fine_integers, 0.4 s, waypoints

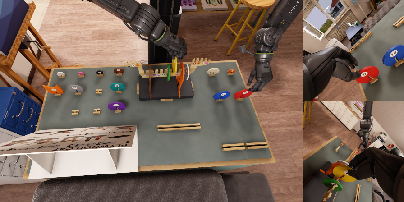R 489 22 234, 0 10 -99, -8 99 10, 1, tips 13 33 104, 20 47 105, 5 47 105, -8 36 47, -18 35 43. L 539 361 117, 12 1 -99, -99 -8 -12, 15, tips 13 -25 105, 20 -53 105, 6 -53 105, -8 -33 55, -18 -33 50. Base. Camera 931 -64 710, -46 0 -89, -3 100 1
48863,2169,23390,1220,-31352,-1591,139,1292,3291,10426,1982,4656,10529,509,4723,10456,-833,3579,4676,-1819,3503,4265,53851,36140,11734,-22448,20640,-1220,1491,1279,-2518,10475,2017,-5251,10507,561,-5287,10544,-847,-3346,5502,-1803,-3295,5000,0,0,0

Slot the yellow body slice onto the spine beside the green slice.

48844,2232,22242,1218,-31354,-1592,0,1477,4592,9923,1862,3982,10289,502,4180,10221,-846,3555,4696,-1787,3504,4265,53867,36156,11725,-22442,20638,-1212,1545,1292,-2516,10477,2020,-5255,10505,559,-5292,10541,-858,-3341,5441,-1750,-3299,4921,-17,10,3
